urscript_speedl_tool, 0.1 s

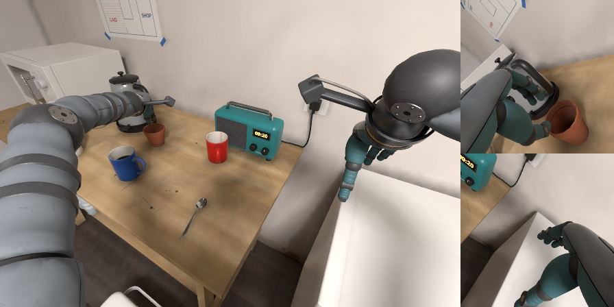R 218 263 282, 0 100 0, 52 0 85, 96, tips 15 -12 123, 21 106 124, 4 106 125, -13 107 122, -28 104 102. L -294 354 683, -13 90 43, 22 44 -87, 34, tips 15 -22 124, 24 -71 126, 7 -71 125, -10 -40 66, -21 -39 60. Camera 1362, 0 61 79, 100 0 0

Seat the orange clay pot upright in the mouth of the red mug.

speedl(in_tool([0.002, -0.002, 0.077, 0.00, 0.00, 0.00]), a=5) # right
rq_move(0) # right
set_thumb([0.000, 0.000, 0.000]) # right
set_index([0.000, 0.000, 0.000]) # right
set_middle([0.000, 0.000, 0.000]) # right
set_ring([0.000, 0.000, 0.000]) # right
set_little([0.000, 0.000, 0.000]) # right
speedl(in_tool([0.000, 0.000, 0.000, 0.00, 0.00, 0.00]), a=5) # left
rq_move(166) # left
set_thumb([0.000, 0.000, 0.000]) # left
set_index([0.000, 0.000, 0.000]) # left
set_middle([0.000, 0.000, 0.000]) # left
set_ring([0.000, 0.000, 0.000]) # left
set_little([0.000, 0.000, 0.000]) # left
